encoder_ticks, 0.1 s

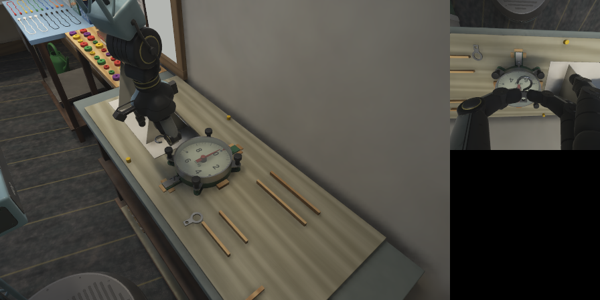R joints 23 22 23 138 -22 14 -69, 529 0 198, 15 6 -99, 3 100 7, 8, tips 0 -18 159, 30 95 176, 0 13 161, -30 94 176. Torso joints 633. Camera 268 -573 722, 46 56 -69, 78 -63 1
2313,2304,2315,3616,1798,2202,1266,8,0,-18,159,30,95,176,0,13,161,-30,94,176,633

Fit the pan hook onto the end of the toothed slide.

2244,2369,2242,3619,1676,2130,1368,0,0,-9,153,30,95,176,0,-2,152,-30,94,176,632
